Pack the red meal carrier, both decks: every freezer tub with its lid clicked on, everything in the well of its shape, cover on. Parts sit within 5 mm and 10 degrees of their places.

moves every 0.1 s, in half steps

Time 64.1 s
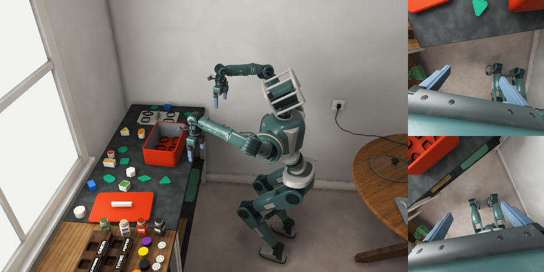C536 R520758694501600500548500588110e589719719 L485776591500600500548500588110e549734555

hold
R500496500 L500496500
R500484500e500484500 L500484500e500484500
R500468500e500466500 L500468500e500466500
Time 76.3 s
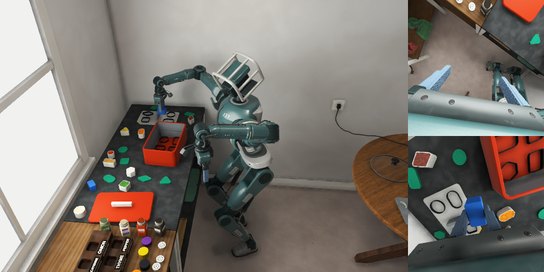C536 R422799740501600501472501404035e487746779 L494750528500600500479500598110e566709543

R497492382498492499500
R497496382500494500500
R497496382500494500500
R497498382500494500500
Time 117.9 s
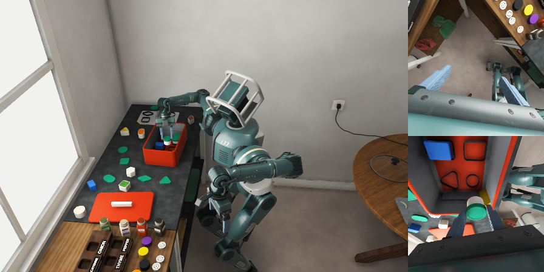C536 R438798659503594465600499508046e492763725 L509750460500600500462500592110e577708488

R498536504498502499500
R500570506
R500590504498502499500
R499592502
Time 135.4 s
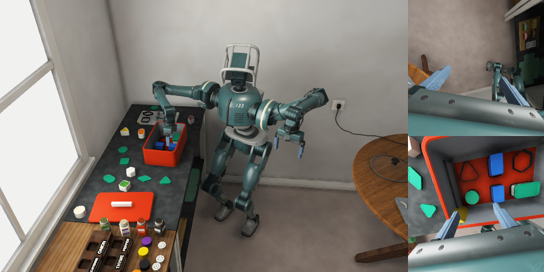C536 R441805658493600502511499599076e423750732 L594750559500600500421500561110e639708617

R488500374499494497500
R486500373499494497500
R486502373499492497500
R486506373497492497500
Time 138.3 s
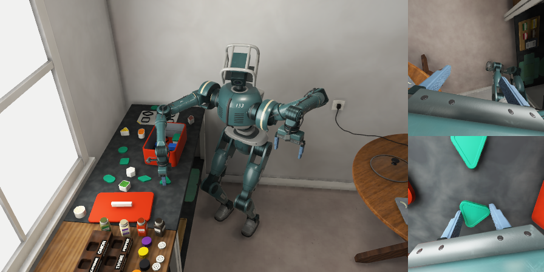C536 R436839610500600501498499600059e434766682 L594750559500600500421500561110e639708617

R500430500
R500400500500504500500
R498392506500510500500
R483396525500524500500
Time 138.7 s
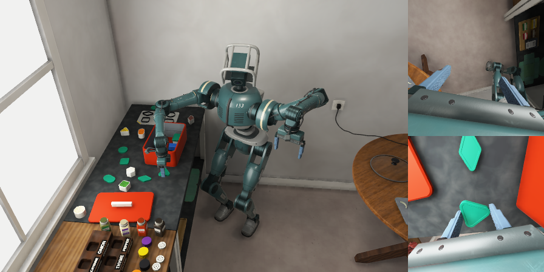C536 R436820610500600500502500600059e432757685 L594750559500600500421500561110e639708617

R468410552501536498500
R451438577501544498500
R440466596500546500500
R434486607500548500500e471488605
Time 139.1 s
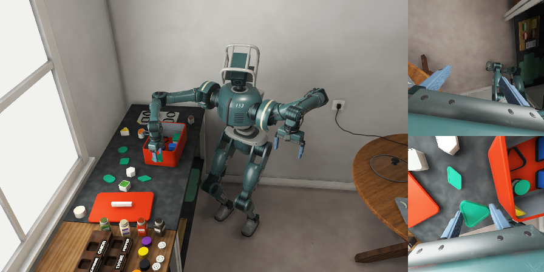C536 R426806626500600500533500595059e425751701 L594750559500600500421500561110e639708617

R434496607501548498500
R434500607503546499500
R434502607502546501500
R434502607500546500500
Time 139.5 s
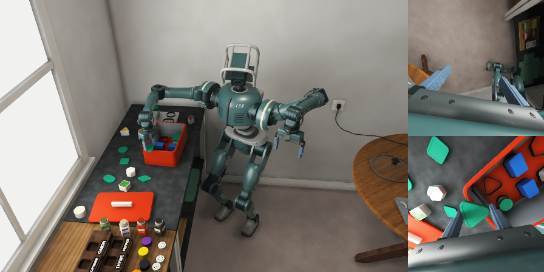C536 R411805650501600500564499577059e422751723 L594750559500600500421500561110e639708617

R434500607500546500500
R434500607502546501500
R434500607502546501500
R434500607500546500500
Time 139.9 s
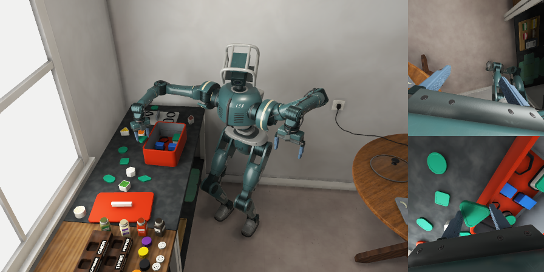C536 R397805673501600500587499550059e424753742 L594750559500600500421500561110e639708617

R434502607500548500500
R431502608502548501500
R431502608502546501500
R434504607500546500500
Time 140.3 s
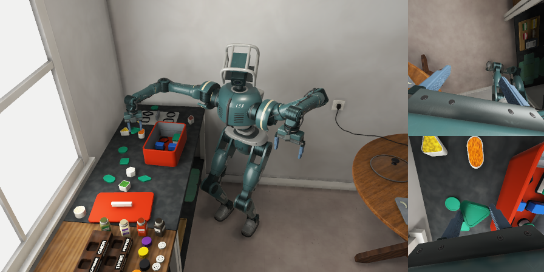C536 R382805697501600501599499516059e428755754 L594750559500600500421500561110e639708617

R434508607500546500500
R434512607502546501500
R435518603502546501500
R437528599502546501500
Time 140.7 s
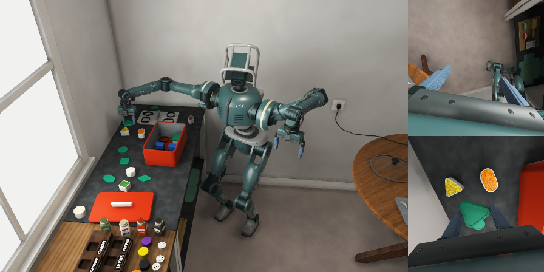C536 R367808720501600501598499481059e431756759 L594750559500600500421500561110e639708617

R443536589502542501500
R459544563501534503500
R475546535499524502500e495500487 Le500500500
R488530514500512500500
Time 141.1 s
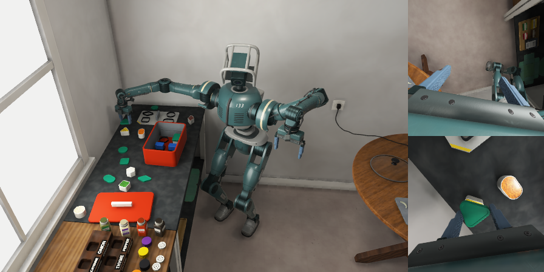C536 R358817735501600501590499455059e429757756 L594750559500600500421500561110e639708617

hold
hold
hold
R494524489499502502500
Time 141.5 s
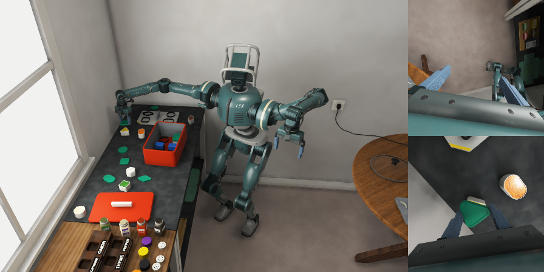C536 R357819735501600500589500454059e429757755 L594750559500600500421500561110e639708617

R490548478
R492550484502500501500
R498538495
R500526500
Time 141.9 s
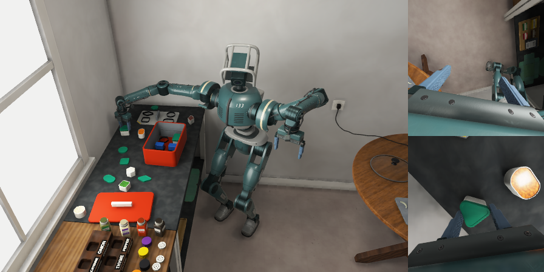C536 R356828732500600501588500453059e427759751 L594750559500600500421500561110e639708617

R500520500
R500516500
R500510500
R500504500
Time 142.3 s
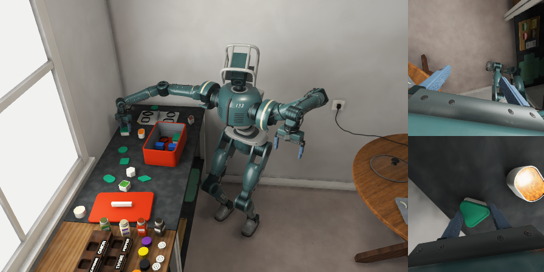C536 R356831732500600501589500453059e427760750 L594750559500600500421500561110e639708617

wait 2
R500506500
R500510500
R500512500
R500516500
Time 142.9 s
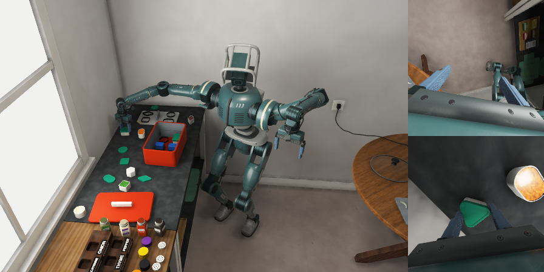C536 R356831732500600501588500453059e427760750 L594750559500600500421500561110e639708617

hold
hold
hold
R500508500
R500502500501500498510
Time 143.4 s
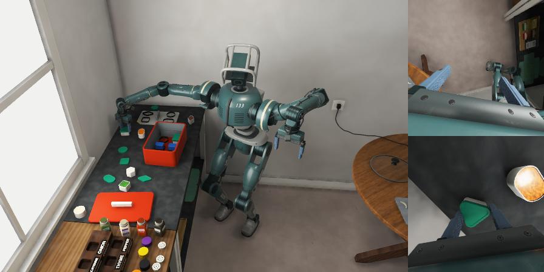C536 R356831732500600501588501453059e427760750 L594750559500600500421500561110e639708617

R500502500501500498509
hold
hold
R500496500
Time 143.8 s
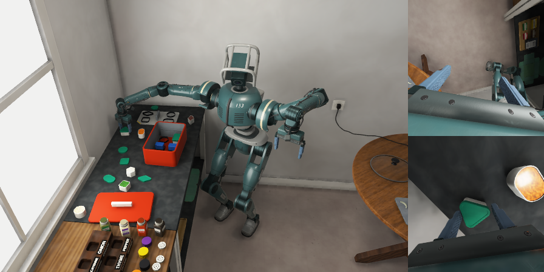C536 R356832732501600501588500453068e427760750 L594750559500600500421500561110e639708617

R499482497
R499470497499500502475
R499474497
R500488500
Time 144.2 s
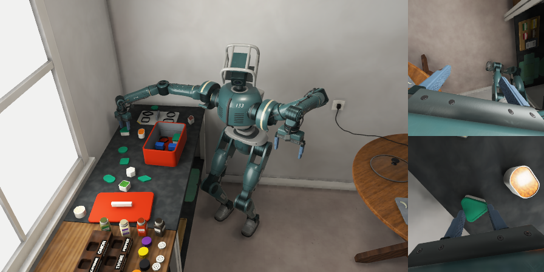C536 R356827732500600501588501453046e427759751 L594750559500600500421500561110e639708617

R498502499
R500510500
R500512500
R500510500
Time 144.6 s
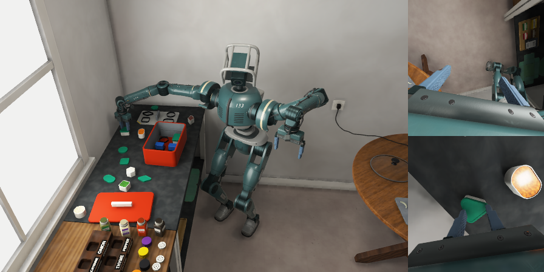C536 R356828732500600501588501453043e427759751 L594750559500600500421500561110e639708617

R500508500
R500510500
R500518500
R500530500
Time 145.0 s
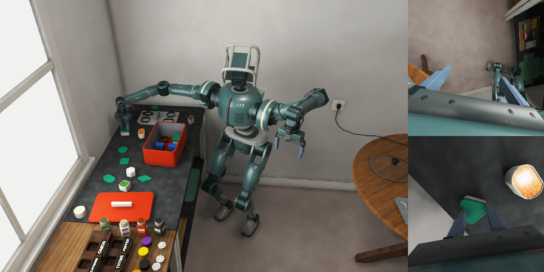C536 R356829732499600501588501453043e427760750 L595750559500600500421500561110e639708617

R500532500501500498500
hold
hold
R500512500
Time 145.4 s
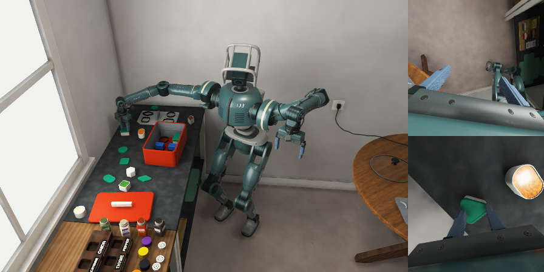C536 R356829732499600501588501453043e427760750 L595751559500600500421500561110e639708617

R500496500501500498528
R500490500
R500488500
R500494500
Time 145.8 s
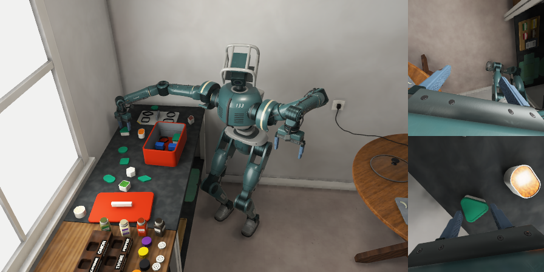C536 R356828732500600501588500453068e427760750 L594750559500600500421500561110e639708617

R500502500
R500514500
R500522500500500500460
R500520500500500500460
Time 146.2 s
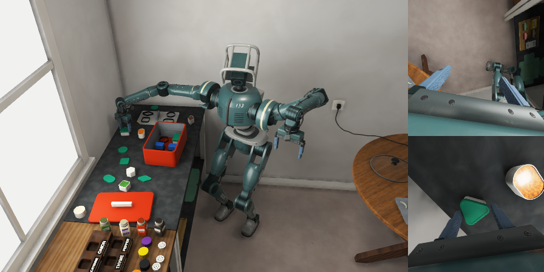C536 R356831732500600501588500453062e427760750 L594750559500600500421500561110e639708617

R500512500500500500460
R500506500500500500460
R500506500500500500490
R500506500500500500490
R500506500500500500490
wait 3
R504470495500488500500
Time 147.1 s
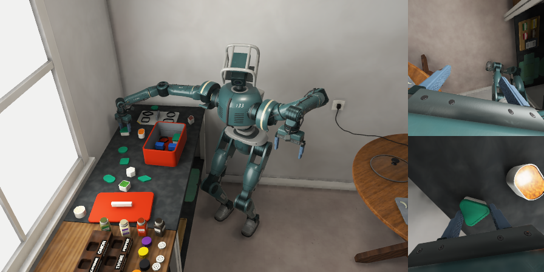C536 R356831732500600501588500453059e427760750 L594750559500600500421500561110e639708617

R511434489500474500500
R524408473500464500500
R543402455500460500500
R556412439500456500500
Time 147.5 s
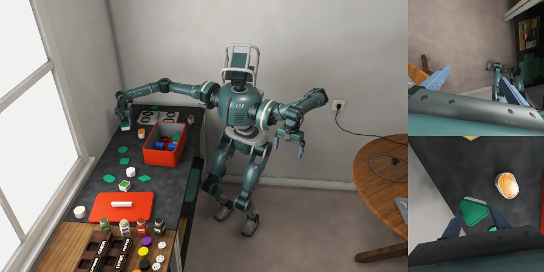C536 R361814726500600501597501476059e429757757 L594750559500600500421500561110e639708617

R567430428501456498500
R575446419501456498500
R579458414501456498500
R583470411499456497500
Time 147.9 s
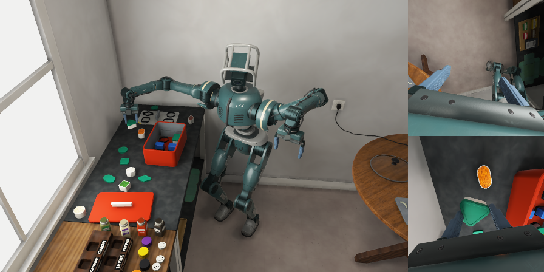C536 R377801709499600501600501510059e431755759 L594750559500600500421500561110e639708617

R586478408499456497500
R586484408501456498500e490488476
R585488405499456497500e486484466
R585494405499456497500e482488460
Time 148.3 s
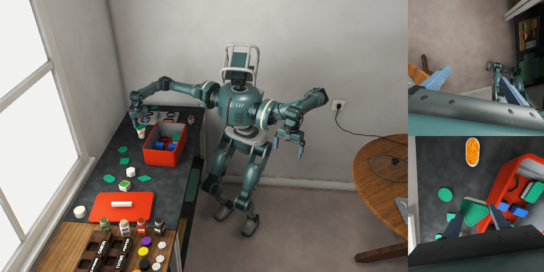C536 R395797689500600501591500542059e429753755 L594750559500600500421500561110e639708617

R586498408500456500500e482486454
R583500411500458500500e481486447
R575502419498460499500
R562510435499468497500
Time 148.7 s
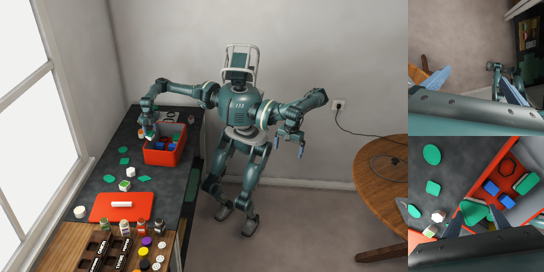C536 R413797670499600501573500568059e425751743 L594750559500600500421500561110e639708617

R543512453501478498500
R522508474500488500500
hold
hold
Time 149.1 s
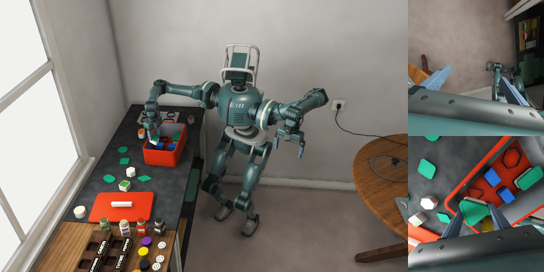C536 R419799664500600501565500576059e423750738 L594750559500600500421500561110e639708617

R499500502
hold
R502508501
R501538503499500497500
